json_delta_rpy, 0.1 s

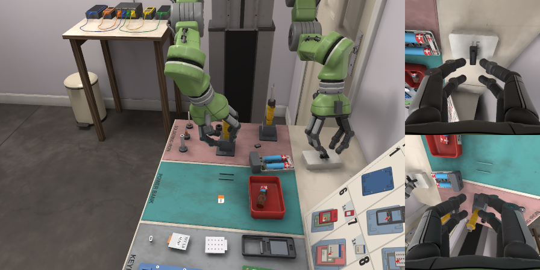R 580 -66 932, -23 34 -91, 3 -94 -35, 20, tips 18 -18 147, 18 18 146, -18 18 146, -18 -18 146. L 573 214 893, 34 6 -94, -15 99 1, 24, tips 18 20 147, 18 -20 147, -18 -20 146, -18 20 146. Base. Camera 1243 -68 1440, -79 -7 -61, -6 100 -3

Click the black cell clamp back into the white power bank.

{"left": {"position": {"x": 0.4, "y": 0.0, "z": -5.9}}}
